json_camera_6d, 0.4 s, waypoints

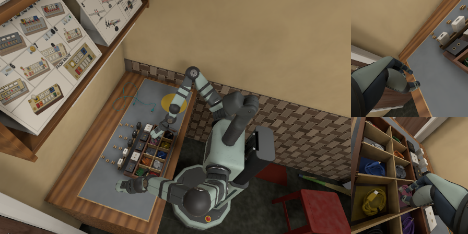R -126 152 1323, -11 58 81, -88 33 -35, 4, tips 13 29 104, 13 52 105, 6 37 53, -8 36 47. L -255 358 1027, -10 57 81, 97 23 -4, 14, tips 13 -21 104, 13 -58 105, 5 -37 62, -8 -34 55. Base. Camera 1224, 10 -58 -81
{"right": {"position": [-0.126, 0.152, 1.323], "rotation": [0.468, 0.745, -0.476, -0.877, 0.325, -0.353], "gripper": 0.004, "thumb": [0.013, 0.029, 0.104], "index": [0.013, 0.052, 0.105], "middle": [0.006, 0.037, 0.053], "ring": [-0.008, 0.036, 0.047]}, "left": {"position": [-0.255, 0.358, 1.027], "rotation": [0.209, -0.786, 0.581, 0.973, 0.228, -0.041], "gripper": 0.014, "thumb": [0.013, -0.021, 0.104], "index": [0.013, -0.058, 0.105], "middle": [0.005, -0.037, 0.062], "ring": [-0.008, -0.034, 0.055]}, "base": [0.000, 0.000, 0.000]}

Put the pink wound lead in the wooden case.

{"right": {"position": [-0.128, 0.160, 1.334], "rotation": [0.468, 0.745, -0.476, -0.877, 0.325, -0.354], "gripper": 0.000, "thumb": [0.014, 0.039, 0.101], "index": [0.015, 0.042, 0.102], "middle": [0.006, 0.036, 0.054], "ring": [-0.008, 0.036, 0.047]}, "left": {"position": [-0.255, 0.358, 1.027], "rotation": [0.209, -0.786, 0.582, 0.973, 0.228, -0.041], "gripper": 0.015, "thumb": [0.013, -0.021, 0.105], "index": [0.012, -0.058, 0.105], "middle": [0.005, -0.036, 0.061], "ring": [-0.008, -0.034, 0.055]}, "base": [0.000, 0.000, 0.000]}
